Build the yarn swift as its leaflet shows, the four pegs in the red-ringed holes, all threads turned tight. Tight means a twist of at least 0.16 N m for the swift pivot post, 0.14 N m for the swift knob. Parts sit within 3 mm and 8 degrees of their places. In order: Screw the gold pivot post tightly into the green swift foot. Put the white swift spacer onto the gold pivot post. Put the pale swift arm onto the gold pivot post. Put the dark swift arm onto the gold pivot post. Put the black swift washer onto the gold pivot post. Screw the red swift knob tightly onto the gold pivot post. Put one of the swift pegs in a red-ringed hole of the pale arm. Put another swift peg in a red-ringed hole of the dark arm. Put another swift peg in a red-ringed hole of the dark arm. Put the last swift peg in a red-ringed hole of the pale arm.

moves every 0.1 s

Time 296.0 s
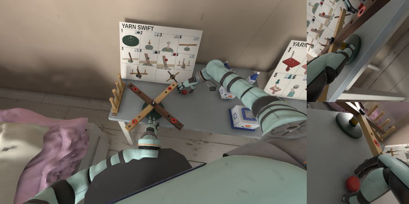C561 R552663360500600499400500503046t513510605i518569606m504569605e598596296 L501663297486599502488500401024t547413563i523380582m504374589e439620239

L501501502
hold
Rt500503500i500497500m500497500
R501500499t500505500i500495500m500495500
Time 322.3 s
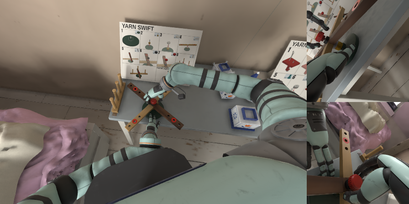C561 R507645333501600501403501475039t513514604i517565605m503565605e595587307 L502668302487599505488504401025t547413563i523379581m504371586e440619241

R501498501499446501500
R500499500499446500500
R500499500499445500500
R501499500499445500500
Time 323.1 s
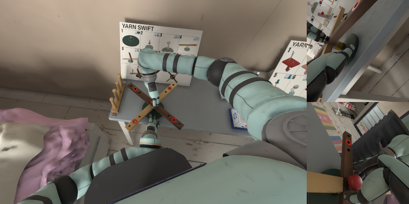C561 R506645334500600500531500405037t513514605i517564605m503564605e561581322 L502668302487599505488504401025t547413563i523379581m504371586e440619241

R501499500501468500500t500510499i500495500m500497500
R502499500501482500500t500501500i500500501m500499500
Rt500508498i500495499m500496499
R501500499t500497500i501500500m501500500
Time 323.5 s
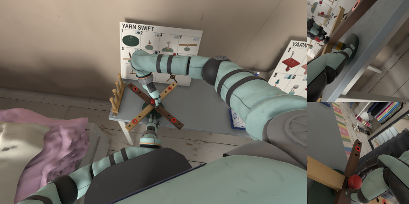C561 R506645334500600500552500414027t513521604i518561605m503561605e556580323 L502668302487599505488504401025t547413563i523379581m504371586e440619241

Rt500500501i500498500m500498500
R501499499500500500500t500501501i500501500m500496500
hold
R502500500t500505500m500501500
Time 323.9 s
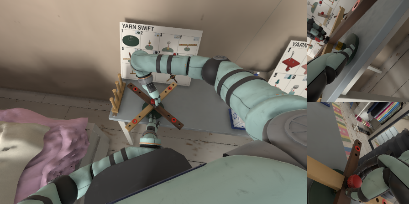C561 R506645334500600500552500414027t513521605i518561605m504560605e556580323 L502668302487599505488504401025t547413563i523379581m504371586e440619241

Rt500505500m500501500
Rt500502499i500499500m500498499
Rt501509497i500494499m500494498
Rt501516495i500489498m500492498
R502499499500501500500t502518494i499488497m500491498 Lm502514513
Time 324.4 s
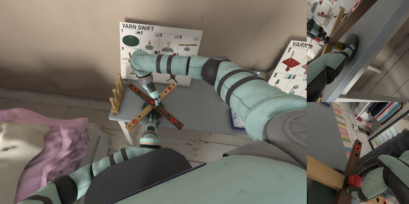C561 R506645334500600500551500414023t513524604i518559605m503559605e556580323 L502668302487599505488504401025t547413563i523379581m504371586e440619241

R502499499500510500500t501518494
R501499499500522500500
R502499499500536500500
R502500499500548501500
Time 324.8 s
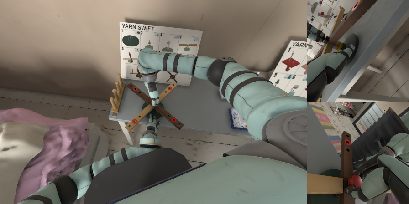C561 R507645334500600500511500401023t513524604i517559605m503559605e561581322 L502668302487599505488504401025t547413563i523379581m503371586e440619241

R501500498500553501500
R501499498500554501500
R501500499500553501500
R501500499500554501500
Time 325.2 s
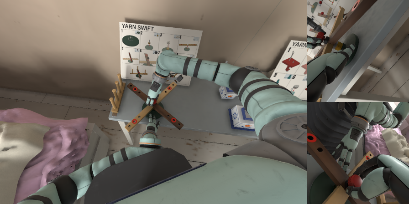C561 R506645334501600501434501425023t514524604i517559605m503559605e579585317 L502668302487599505488504401025t547413563i523379581m503371586e440619241

R501500499500554501500
R500500499500553501500 Lm503515513
R500500500500553501500e524506482
R500500499500553501500
